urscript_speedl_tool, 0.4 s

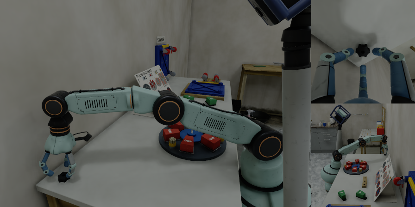R -336 457 516, -12 99 -6, 2 -6 -100, 52, tips 0 -34 147, 30 17 147, -29 17 147. Base. Camera 499, 0 36 93, 100 0 0

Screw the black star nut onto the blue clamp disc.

speedl(in_tool([-0.001, -0.001, 0.015, -0.03, -0.04, 0.02]), a=5)
rq_move(160)
set_thumb([0.000, 0.000, 0.000])
set_index([0.000, 0.000, 0.000])
set_middle([0.000, 0.000, 0.000])
set_base([0.000, 0.000, 0.000])
